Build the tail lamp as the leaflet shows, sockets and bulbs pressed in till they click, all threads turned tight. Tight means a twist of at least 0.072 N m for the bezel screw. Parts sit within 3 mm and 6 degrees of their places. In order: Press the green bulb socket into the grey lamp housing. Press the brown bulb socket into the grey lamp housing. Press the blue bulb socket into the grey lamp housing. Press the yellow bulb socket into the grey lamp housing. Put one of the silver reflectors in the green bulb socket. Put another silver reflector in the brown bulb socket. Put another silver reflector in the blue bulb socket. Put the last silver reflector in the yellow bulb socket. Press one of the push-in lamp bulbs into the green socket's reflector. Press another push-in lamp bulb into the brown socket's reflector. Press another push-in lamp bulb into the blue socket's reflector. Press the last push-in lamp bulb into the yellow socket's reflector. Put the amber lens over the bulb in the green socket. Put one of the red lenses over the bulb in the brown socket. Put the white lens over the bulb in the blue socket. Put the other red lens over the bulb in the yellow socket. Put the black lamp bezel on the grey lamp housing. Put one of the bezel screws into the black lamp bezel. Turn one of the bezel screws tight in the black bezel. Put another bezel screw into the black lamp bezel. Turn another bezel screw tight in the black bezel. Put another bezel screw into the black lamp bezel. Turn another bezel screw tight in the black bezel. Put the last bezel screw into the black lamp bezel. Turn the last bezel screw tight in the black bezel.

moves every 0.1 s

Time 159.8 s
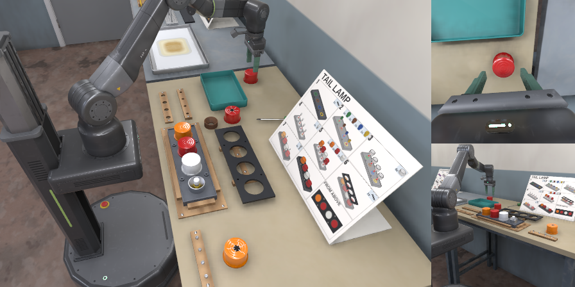C543 R541673554500600500476500597076e466581510

hold
hold
R498508499
R498516500
R499520500
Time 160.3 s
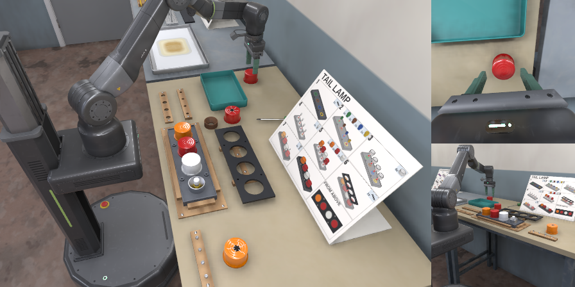C543 R540676554500600500476500597076e466582511

R499518499
R499514499
R499509499
R499505499
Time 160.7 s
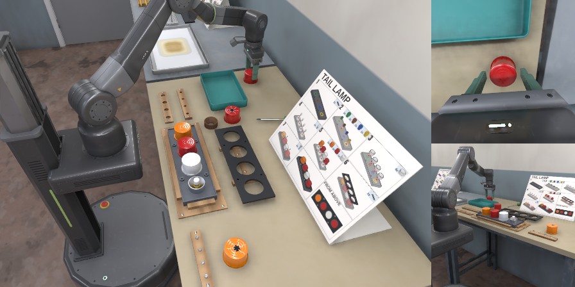C543 R540683555500600500476500597076e468585512

hold
hold
R499498499500500500477
hold
R500499499
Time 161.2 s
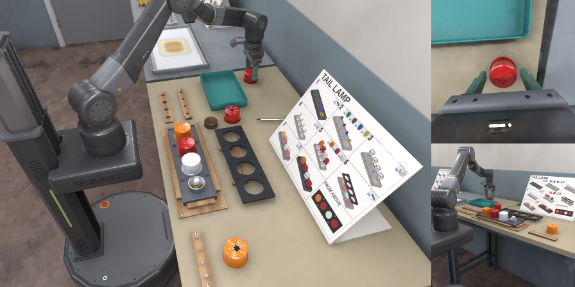C543 R540684554500600500476500597076e468585512

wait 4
R499499499500500500495
hold
hold
R499485498
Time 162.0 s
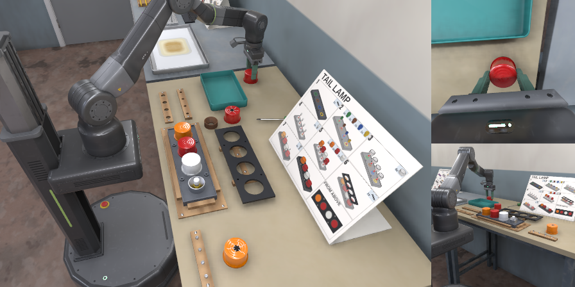C543 R540684555500600500476500597057e468585512

R498470495
R495457487
R491455477
R487464464
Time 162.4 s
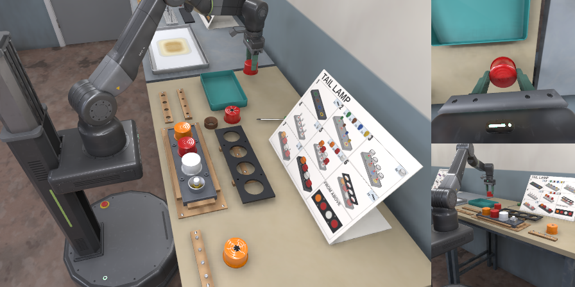C543 R538668549500600500476500597057e463576507

R484478454
R482490448
R481496446
R480499446
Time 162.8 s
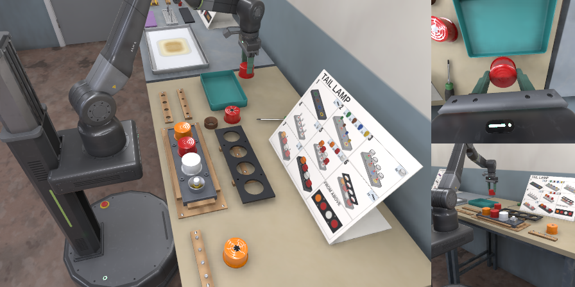C543 R531662528500600500476500597057e455563493

R480499446
R480499446
R481499447
R481499447
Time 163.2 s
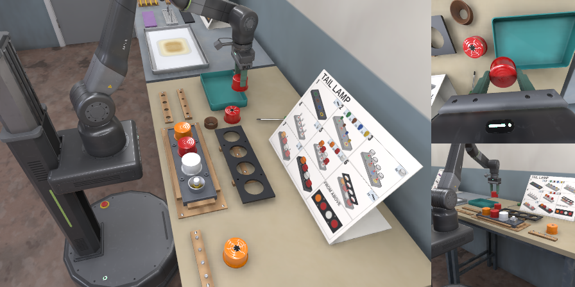C543 R523662505500600500476500597057e448555481

R480500447
R480500447
R480499447
R481499447
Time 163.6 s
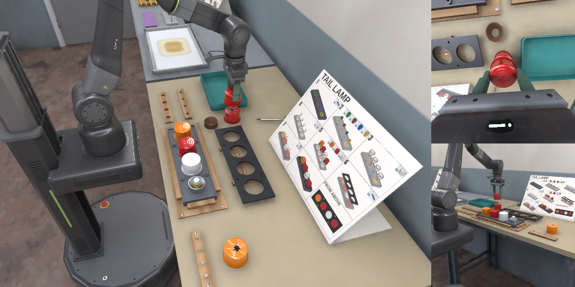C543 R515663482500600501476500597057e442549470

R481499447
R481499447
R480499447
R480499447
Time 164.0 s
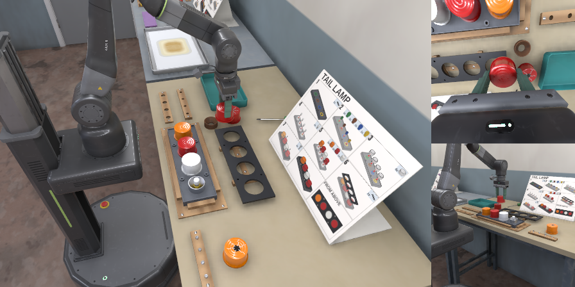C543 R507663459500600501476499597057e435546461

R481499447
R481500447
R481500447
R481499447
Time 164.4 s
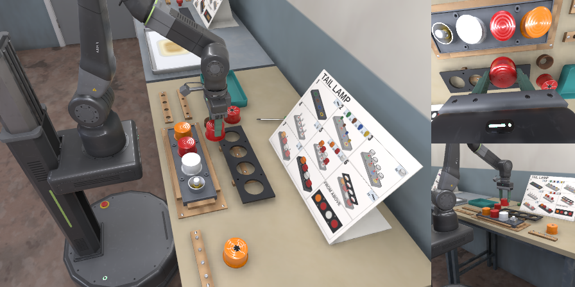C543 R499663436500600501476499597057e431544454

R481499447
R481500447
R481500447
R482501449
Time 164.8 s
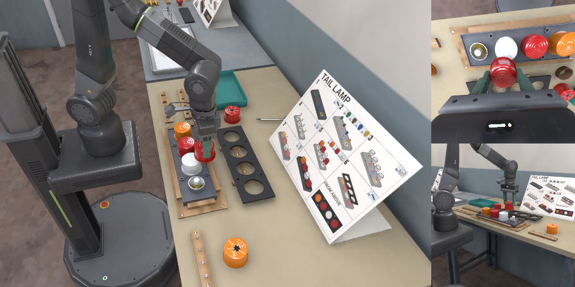C543 R491663413500600501476499597057e430544447

R484503454
R489507467
R493509480
R497506491
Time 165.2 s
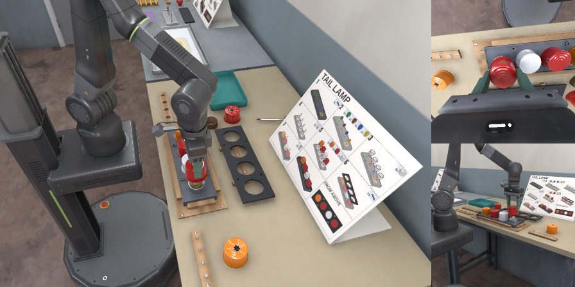C543 R486666398500600500476500597057e432546441

hold
hold
hold
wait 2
R500500503
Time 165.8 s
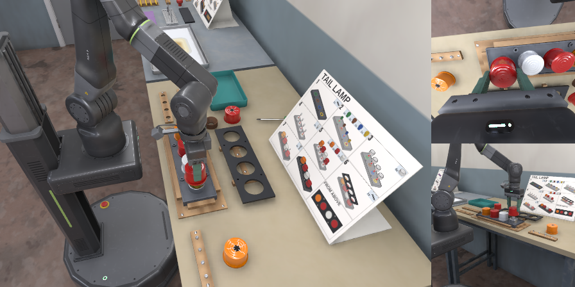C543 R486666397500600500476500597057e432546441

hold
hold
hold
R500509500
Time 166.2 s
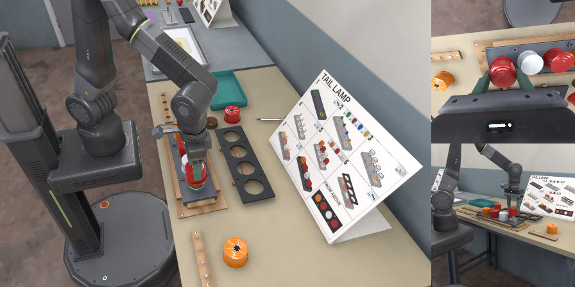C543 R486667398500600500476500597057e432546441

R500519500
R500521500
R500517500
R499515501
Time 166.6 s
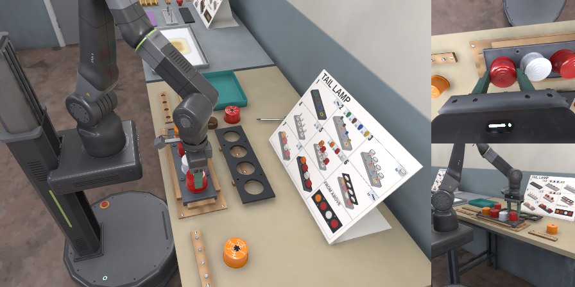C543 R487675397500600500476500597057e438548438

R499513501
R500508501
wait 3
R499500501500500500510
R499500501500500500508
hold
hold
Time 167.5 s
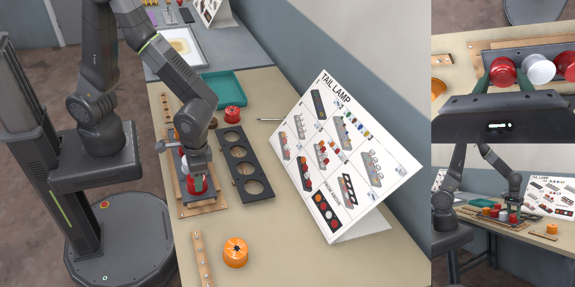C543 R487678398500600500476500597057e441549437

hold
hold
hold
hold
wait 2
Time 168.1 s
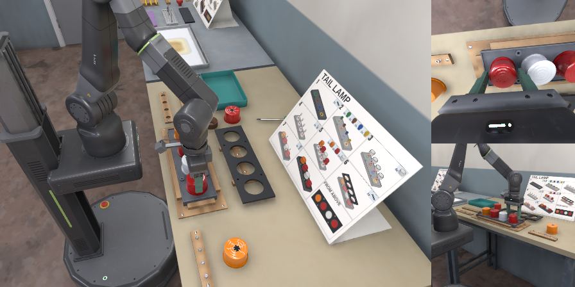C543 R487678398500600500476500597065e441549437

R499488500
R500479501500499500500
R503479504500494500500
R508484507500487500540
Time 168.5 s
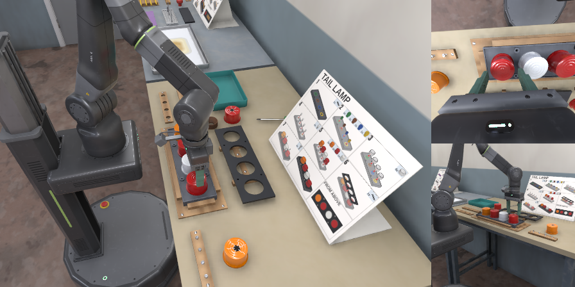C543 R488671398500600500470500595065e437547439

R512490510500483500540
R514494512500482499540
R515496513500482500540
R515497513500482500540
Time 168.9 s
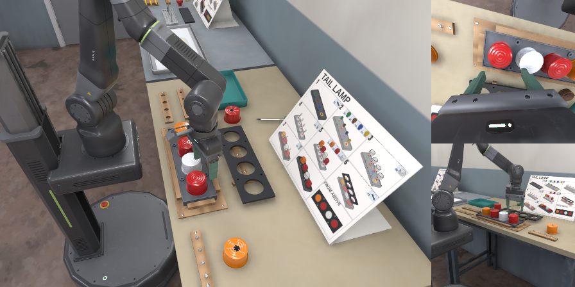C543 R494669403500600500445500584090e437547441

R515498513500482500530
R515499513500482499500
R515500513500482500500
R515500513500482500500
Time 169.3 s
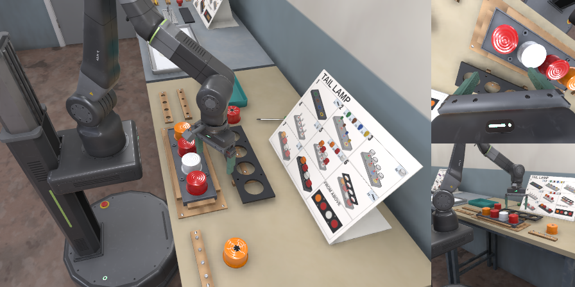C543 R501669409500600500425500566110e440548443

R515499513500482500500
R514499513500482499500
R515499513500482499500
R515499513500482500500
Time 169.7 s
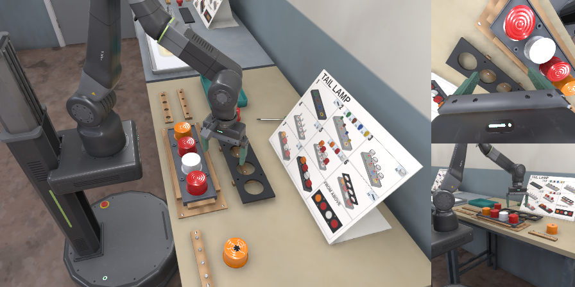C543 R507668414500600500410500543110e444549445

R515500513500482500500
R515500513500483500500
R514501513500483500500
R514502513500482500500
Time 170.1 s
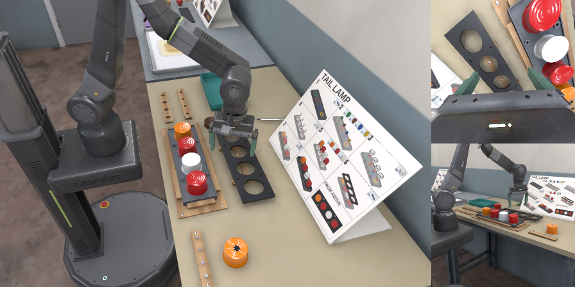C543 R514669420500600500402500517110e448551447

R514503512500482499500
R514504512500482499500
R513507511500482500500
R511511510500482500500
